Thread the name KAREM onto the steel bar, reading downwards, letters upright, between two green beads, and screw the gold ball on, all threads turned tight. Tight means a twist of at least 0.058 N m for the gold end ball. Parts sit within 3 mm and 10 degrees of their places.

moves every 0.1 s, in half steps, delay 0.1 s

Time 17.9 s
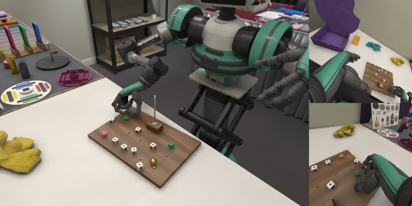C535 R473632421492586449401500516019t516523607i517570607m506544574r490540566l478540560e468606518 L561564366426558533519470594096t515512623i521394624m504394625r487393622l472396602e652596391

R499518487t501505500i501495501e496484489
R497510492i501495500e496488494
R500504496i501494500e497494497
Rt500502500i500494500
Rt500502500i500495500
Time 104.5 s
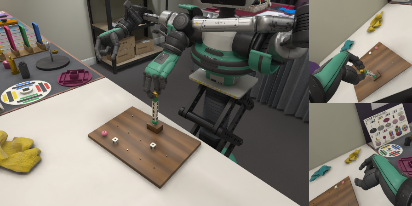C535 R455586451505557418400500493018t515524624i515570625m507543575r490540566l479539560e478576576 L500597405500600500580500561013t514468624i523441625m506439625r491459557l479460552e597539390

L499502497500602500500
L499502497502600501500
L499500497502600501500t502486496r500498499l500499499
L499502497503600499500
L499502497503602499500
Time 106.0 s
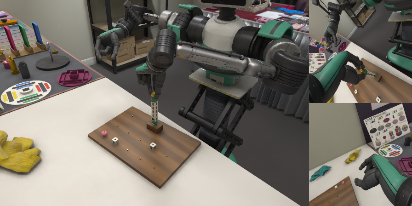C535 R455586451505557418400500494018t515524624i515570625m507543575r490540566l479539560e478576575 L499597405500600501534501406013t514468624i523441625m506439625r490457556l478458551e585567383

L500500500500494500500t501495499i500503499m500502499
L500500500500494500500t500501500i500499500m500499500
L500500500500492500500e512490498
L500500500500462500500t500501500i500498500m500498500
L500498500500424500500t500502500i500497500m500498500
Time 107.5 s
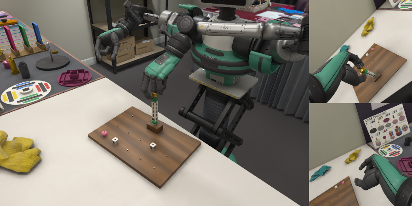C535 R455585451505557418400500494018t515524624i515570625m507543575r490540566l479539560e478575576 L500597405500600500578500563027t515474624i524432625m506432625r490460565l479461559e600544386

L499500502501396498500e416466553
L500498500501396498500
L500500500501394498500
L501500503501394498500e416502553
L500500504502394496500
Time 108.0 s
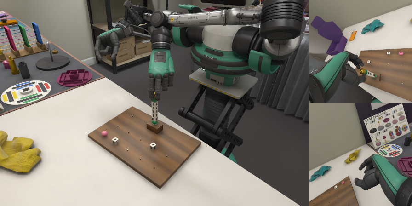C535 R455586451505557418400500494018t515524624i515570625m507543575r490540566l479539560e478576575 L499597405499600500493500600027t515474624i524432625m506432625r490460566l479461559e580536399

L500500504502396496500t500498500i500502500m500502500e430510557
L501502503503400499500t500495500i500505500m500505500e441512551
L499498502500406500500t500495500i500505500e451516544
L500498500500436500500t500495500i500505500m500505500
L500500500500474500500t500495500i500505500m500505500e487504514
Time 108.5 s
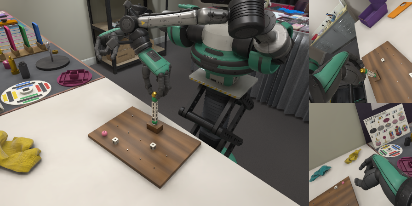C535 R455586451505557418400500494018t515524624i515570625m507543575r490540566l479539560e478575576 L499597405500600500417500556018t515470625i524437626m506437625r490460566l479461559e562539412

L502500501t500500499m500505500
L502500501500504500500t500497499i500502499m500501499
L500500500500534500500t501491497i499503498m500502498r500500499l500500499
L500500500500570500500t502484496i499505498m500504498r500500497l500500497
L503500499500594500500t502484496i499507498m500505498l501500497
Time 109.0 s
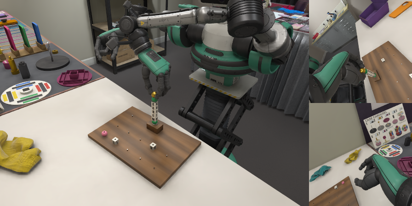C535 R455586451505557418400500494018t515524624i515570625m507543575r490540566l479539560e478576576 L499597405500600500424500565014t515468624i524438625m506440625r490460565l478461559e562539413

L503498499500602500500t501486496i499508498r500500497
L502498501500604500500r500500497l501499498
L500500500500604500500m500506497l501500498
L500500500499604502500r500500497l500500498
L501500498499604502500l500500498
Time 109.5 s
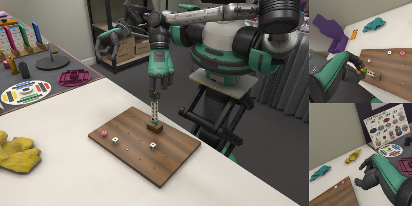C535 R455586451505557418400500493018t515524624i515570625m507543575r490540566l479539560e478576576 L499597405500600500508500600012t515467624i524438626m506440625r490460561l479460555e578533402

L503500499500604500500m500505498r500499497l500500498
L503500499500604500500e581534448
L500500500500604500500l500499498
L500500500500604500500r499499499
L499500497500602500500e546556463
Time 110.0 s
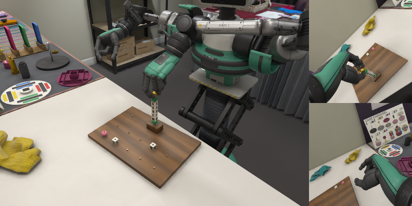C535 R455586451505557418400500493018t515524624i515570625m507543575r490540566l479539560e478576576 L500597406500600500587500549012t515467624i524438626m507440625r490459557l479460552e599541388

L499500497502602501500
L499500497502600501500i498509497r500499499l500499499e501572472
L499502497502598501500
L499502497501600498500
L498502499501604498500
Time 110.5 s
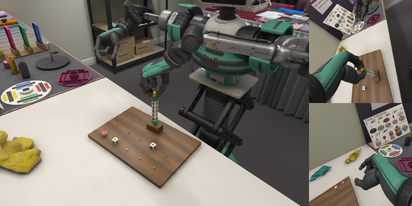C535 R455585451505557418400500494018t515524624i515570625m507543575r490540566l479539560e478575576 L499598405500600499591500459012t515467624i524438626m507440625r490458556l478458551e604558380

L497500501500604500500
L499500502500600500500
L499500502500574500500e437506521
L499500502500534500500
hold
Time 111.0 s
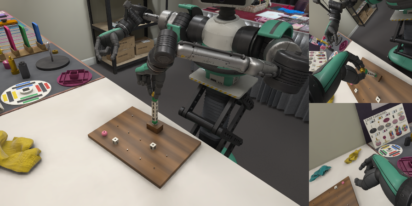C535 R455586451505557418400500494018t515524624i515570625m507543575r490540566l479539560e478575576 L499598405499600500534500406012t515467624i524438625m507440625r490458556l478458551e586566383

hold
hold
hold
L500498500501496498500t501493498i499505499m500503499
L502498501500494500500t500499500i500501500m500501500
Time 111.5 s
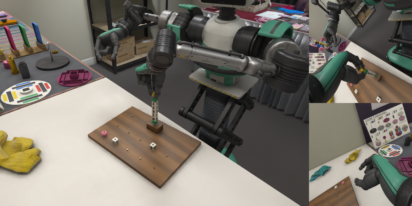C535 R455586451505557418400500494018t515524624i515570625m507543575r490540566l479539560e478575576 L499598405500600500534500406013t515467624i524438625m507440625r490458556l478458551e585565383

L502498501500494500500t500501500i500499500m500499500
L502498501500492500500t500501500i500498500m500498500
L500500500500460500500t500501500i500498500m500498500
L501500498500424500500t500502500i500497500m500497500
L503498499500404500500t500505500i500496500m500495500r500501502l500501501e579474484
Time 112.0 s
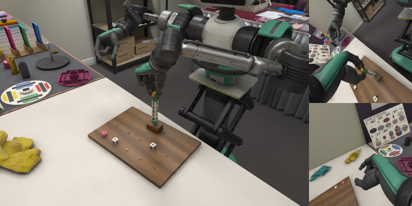C535 R455586451505557418400500493018t515524624i515570625m507543575r490540566l479539560e478575576 L499598405500600500554500416018t515469625i524435626m507437625r490458556l478458551e589565382

L503498499501398503500m500495500r500502506l501502505
L502498501501400503500l500501504
L501498503502400501500l500500504e537448510
L499498502502400501500r500500502l500501504
L499498502500400500500r500500502l501501504
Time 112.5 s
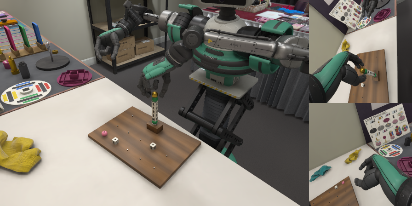C535 R455585451505557418400500493018t515524624i515570625m507543575r490540566l479539560e478575576 L500597405500600500600500493027t515474624i524432626m507432625r490460562l478460556e605556380

L501500503500398500500r500500502e470442529
L499500502500396500500r500500502
L498498499500396500500r500500502e436448542
L500498500500396500500
L500500500501394498500e416464553
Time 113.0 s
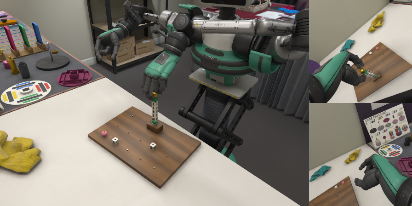C535 R455586451505557418400500494018t515524624i515570625m507543575r490540566l479539560e478575576 L500597405499600500565500576027t515474624i524432626m507432625r490460565l479461559e597541388

L499498502501394498500
L501500503501394498500
L501502503501394498500e418502554
L501500503502394496500
L501500503502396496500t500498500i500503500m500502500e431510555
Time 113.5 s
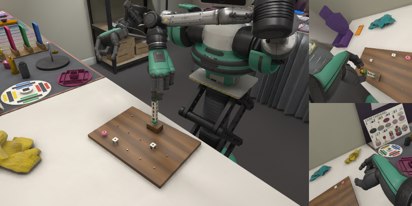C535 R455586451505557418400500494018t515524624i515570625m507543575r490540566l479539560e478575576 L500597405499600500473500596027t515474624i524432626m507432625r490460566l479461559e575537401

L501500503501400498500t500495500i500507500m500505500e441512551
L499498502500406500500t500495500e451516544
L499500502502436501500t500495500i500507499m500505500e468512530
L499498502500474500500t500495500i500507499m500505500
Lt501500500i500502500m500505500
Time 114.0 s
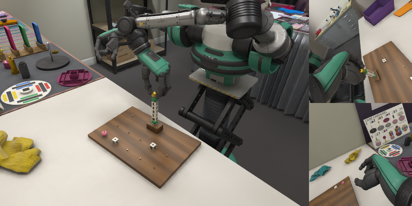C535 R455586451505557418400500494018t515524624i515570625m507543575r490540566l479539560e478575576 L499597405499600500414500551016t514469625i524439626m507438625r490460566l479461559e561540413

L502500501500504500500m500503500
L500500500502534501500t501492498i499504499m499502499
L500500500500570500500t501486496i499506498m499503498r500500498l500500498
L503500499500594500500t500486496i499507498r500500497l501500497
L503500499500602500500t500486496i498507497m500505497r500500497
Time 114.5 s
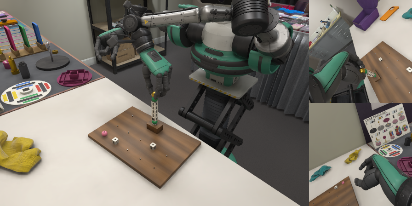C535 R455586451505557418400500493018t515524624i515570625m507543575r490540566l479539560e478576576 L499597405500600500436500577013t515468624i524440626m506440625r490460564l479461558e564537412

L503500499500604500500t501486496i498508497m500506497r500500497l501499497
L500500500499604502500r500500497
L500498500499604502500r500500497l500500498
L500498500498604499500r500500497l500500498
L501500498498604499500l500500498e583524444
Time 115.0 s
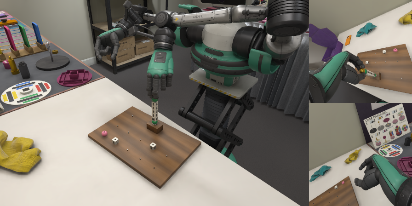C535 R455586451505557418400500493018t515524624i515570625m507543575r490540566l479539560e478576576 L499597405500600500528500596012t515467624i524441626m506440625r490460560l479460554e583534399

L501500498500604500500
L503500499502604501500r500499498l500499498e576546450
L501500498502604501500
L501500498500604500500
L499500497500602500500t500486495i498508497r499498499l500499499
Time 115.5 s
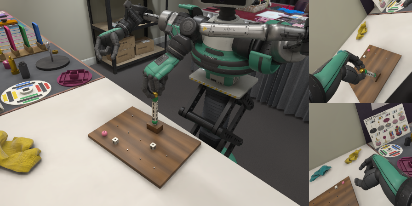C535 R455585451505557418400500493018t515524624i515570625m507543575r490540566l479539560e478575576 L500597405501600500595499531012t515467624i524441626m506440625r490459557l479459551e602544386

L497500497502598501500
L496500498502598501500
L498500499503602499500
L500500500503604499500
L500500500500602500500
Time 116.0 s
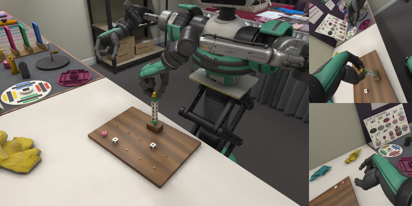C535 R455586451505557418400500494018t515524624i515570625m507543575r490540566l479539560e478575576 L499598405500600500582499442012t514467624i524441625m506440625r490458556l478458551e601560380

L499502502500600500500
L498500504500574500500
L499500502501534498500
L502500501501508498500
hold
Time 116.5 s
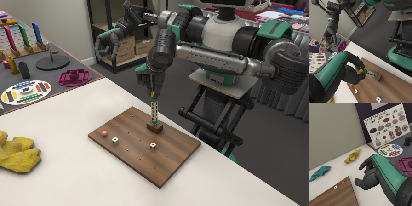C535 R455586451505557418400500494018t515524624i515570625m507543575r490540566l479539560e478575575 L499598405500600500533500406012t514467624i524441625m506440625r490458556l478458551e585567383

hold
hold
L500498500500496500500t500490497i499506498m500504498
L500498500500492500500t500497500i500502500m500501500
L502498501t500501500i500499500m500499500
